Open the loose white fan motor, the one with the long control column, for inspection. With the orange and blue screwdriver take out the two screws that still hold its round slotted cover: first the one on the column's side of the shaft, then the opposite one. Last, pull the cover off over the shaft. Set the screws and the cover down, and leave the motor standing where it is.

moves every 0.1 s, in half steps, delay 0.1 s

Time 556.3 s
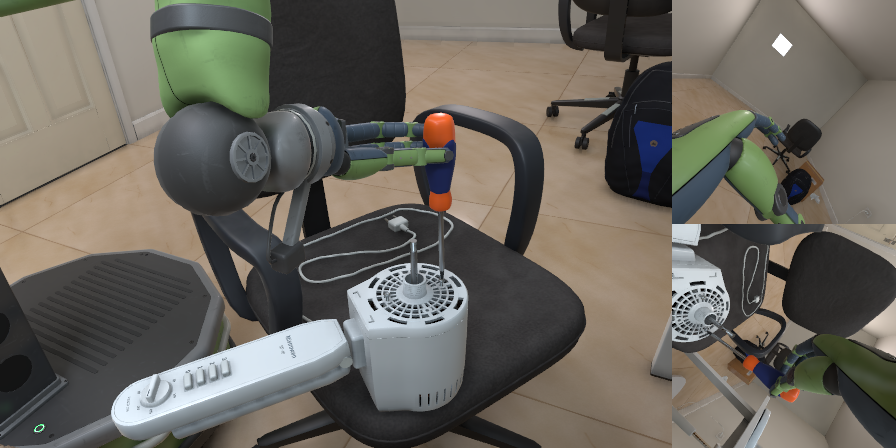C531 R524553374595516527470522593021t525549645i522587645m505582647e478456384 L427491570596527490487512402118t515527641i523390644m506390644e346395570

hold
R497512501496496500500
hold
hold
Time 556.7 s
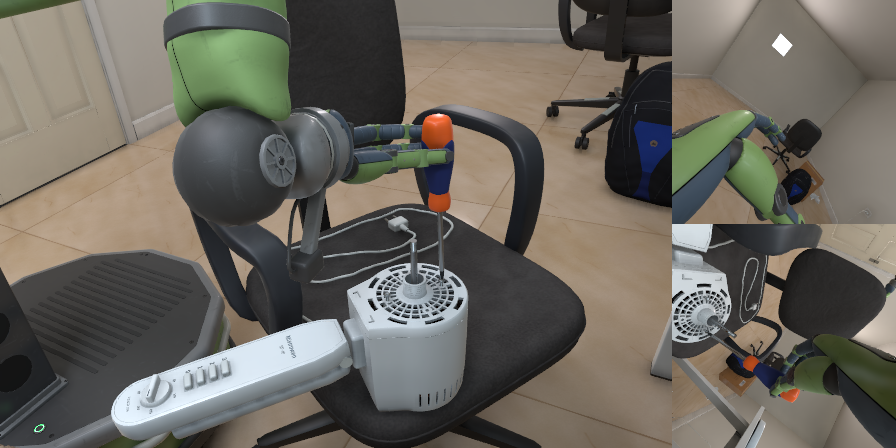C531 R524553373591517537460522589021t525549645i522587645m504582647e478458383 L427491570596527490487512402118t515527641i523390644m506390644e346395570

hold
R499508502495502502500
R498504504495506502500
R499500506496512500500
R499496506496514500500
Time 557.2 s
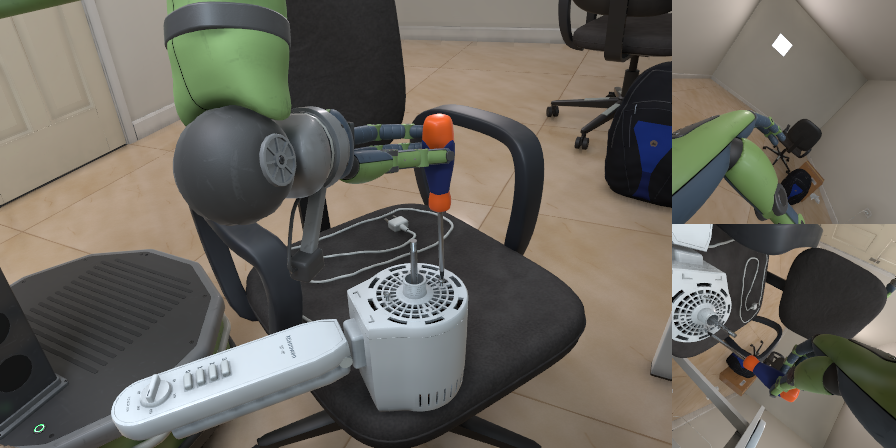C531 R524553373592517536461522589021t526549645i522587645m505582647e478457383 L427491570596527490487512402118t515527641i523390644m506390644e346395570

R499490506
R500484504497510501500
R494484508498530499500
R486484515498560499500
